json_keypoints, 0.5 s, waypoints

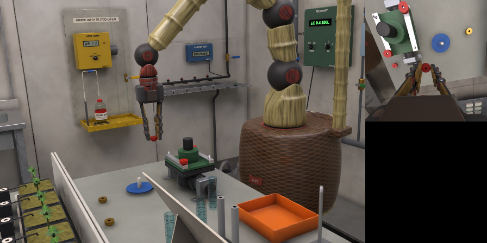R 498 -216 176, -1 1 -100, 94 -35 -1, 25. Camera 1183 867 513, -59 -78 -23, -79 61 -5
{"arm": {"points": [499.0, -217.1, 296.2, 476.7, -208.3, 176.5, 519.0, -224.1, 176.0]}}

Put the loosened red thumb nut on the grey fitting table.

{"arm": {"points": [509.6, -267.2, 268.0, 508.3, -246.7, 148.1, 509.8, -286.2, 147.9]}}
